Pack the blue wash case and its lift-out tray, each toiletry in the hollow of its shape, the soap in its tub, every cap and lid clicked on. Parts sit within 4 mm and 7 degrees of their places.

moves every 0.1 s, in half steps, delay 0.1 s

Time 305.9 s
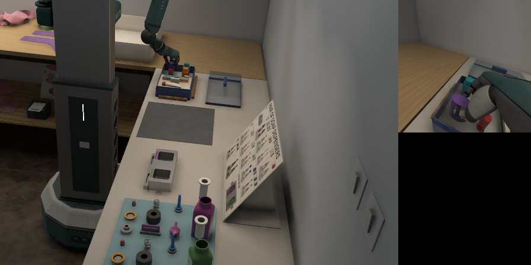C530 R488733827503587548600500493011t517528625i515565625m507545562e473602809

Rt499493500i500508500m500499506
Rt499496500i500504500m500500507
R498498501t499499500m500500506
R498486501m499500506
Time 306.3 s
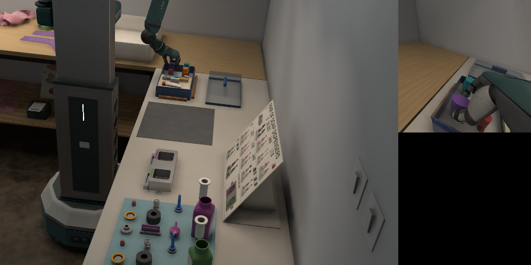C530 R488733827503587548600500493021t516522625i515572625m507544567e473602808

R500470500m499499505
R500454500
R500444500m500500502
R500458500
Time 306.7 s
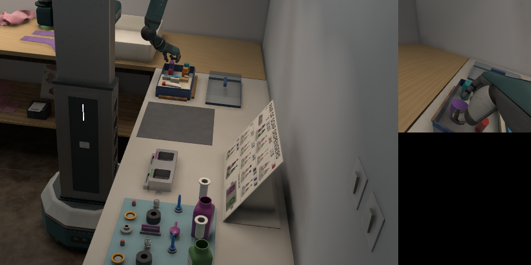C530 R488727827503587548600500493021t516522625i516571625m506543573e472596808

R500482500
R501496502
hold
hold
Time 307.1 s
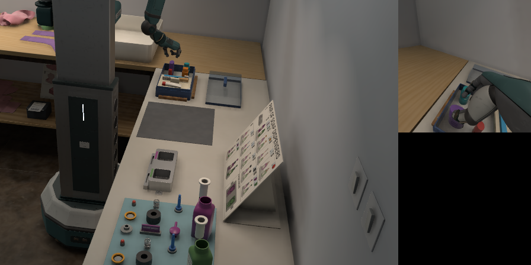C530 R488721827503588548600500493021t516522625i516571625m506544574e470590807

hold
Ri500501501
Rt499493501i500509502m500500508
Rt499481502i501519502m499507530
Rt500472499i502525499m498535547
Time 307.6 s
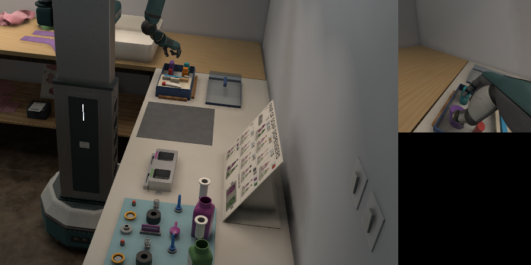C530 R488721827503587548600500493027t515518625i516577627m506543579e470590807

Rt500473497i504525497m498555541
Ri504516497m499550521
Rm500529504
Ri502502499m500515499
